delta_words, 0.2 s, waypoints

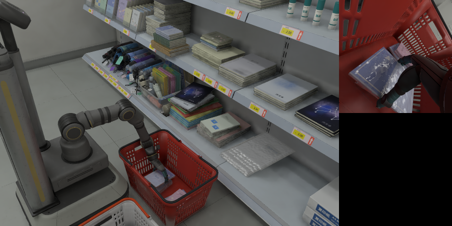R -55 1307 1279, -4 100 -5, 67 -1 -74, 81, tips 13 -18 99, 18 95 101, 4 95 102. Base. Camera 1378, 0 56 83, 100 0 0

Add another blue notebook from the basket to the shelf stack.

R up 55 near 6 tipaway 0t500522505i499481505m500491502 B500500500
